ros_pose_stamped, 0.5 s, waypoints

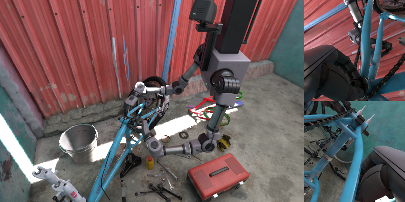R 593 16 447, 24 34 -91, 40 81 42, 0, tips 14 39 123, 21 49 125, 5 49 124, -11 41 60, -27 38 55. L 548 207 542, 92 -40 -4, 37 89 -28, 21, tips 15 -30 125, 22 -65 124, 5 -67 124, -12 -43 56, -28 -40 51. Base. Camera 444 940 1335, -2 -77 -64, -100 1 1
right_pose: {position: {x: 0.5932, y: 0.0160, z: 0.4469}, orientation: {x: 0.230, y: 0.949, z: 0.201, w: 0.080}}
right_gripper: {position: 0.0000}
right_thumb: {thumb_x: 0.0135, thumb_y: 0.0392, thumb_z: 0.1231}
right_index: {index_x: 0.0205, index_y: 0.0486, index_z: 0.1250}
right_middle: {middle_x: 0.0050, middle_y: 0.0491, middle_z: 0.1243}
right_ring: {ring_x: -0.0115, ring_y: 0.0407, ring_z: 0.0604}
right_little: {little_x: -0.0273, little_y: 0.0383, little_z: 0.0548}
left_pose: {position: {x: 0.5483, y: 0.2074, z: 0.5419}, orientation: {x: 0.046, y: 0.719, z: -0.233, w: 0.653}}
left_gripper: {position: 0.0209}
left_thumb: {thumb_x: 0.0148, thumb_y: -0.0301, thumb_z: 0.1254}
left_index: {index_x: 0.0221, index_y: -0.0646, index_z: 0.1236}
left_middle: {middle_x: 0.0050, middle_y: -0.0673, middle_z: 0.1239}
left_ring: {ring_x: -0.0117, ring_y: -0.0426, ring_z: 0.0562}
left_little: {little_x: -0.0277, little_y: -0.0400, little_z: 0.0514}
base: {forward: 0.0000, left: 0.0000, turn_left: 0.000}

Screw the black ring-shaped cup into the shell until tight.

right_pose: {position: {x: 0.5845, y: 0.0207, z: 0.4459}, orientation: {x: 0.221, y: 0.950, z: 0.199, w: 0.094}}
right_gripper: {position: 0.0005}
right_thumb: {thumb_x: 0.0144, thumb_y: 0.0431, thumb_z: 0.1221}
right_index: {index_x: 0.0205, index_y: 0.0516, index_z: 0.1249}
right_middle: {middle_x: 0.0050, middle_y: 0.0484, middle_z: 0.1240}
right_ring: {ring_x: -0.0115, ring_y: 0.0407, ring_z: 0.0603}
right_little: {little_x: -0.0272, little_y: 0.0384, little_z: 0.0547}
left_pose: {position: {x: 0.5656, y: 0.2005, z: 0.5410}, orientation: {x: 0.069, y: 0.714, z: -0.200, w: 0.668}}
left_gripper: {position: 0.0058}
left_thumb: {thumb_x: 0.0207, thumb_y: -0.0748, thumb_z: 0.1018}
left_index: {index_x: 0.0206, index_y: -0.0471, index_z: 0.1182}
left_middle: {middle_x: 0.0050, middle_y: -0.0497, middle_z: 0.1171}
left_ring: {ring_x: -0.0117, ring_y: -0.0427, ring_z: 0.0561}
left_little: {little_x: -0.0275, little_y: -0.0401, little_z: 0.0513}
